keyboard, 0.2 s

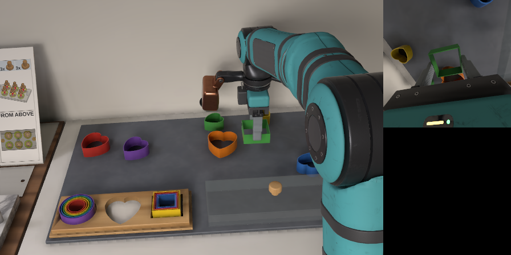R 124 661 949, 0 100 0, 0 0 -100, 64. Camera 734, -3 57 82, 100 6 0

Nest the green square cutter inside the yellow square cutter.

> a33 r3 s33 x9
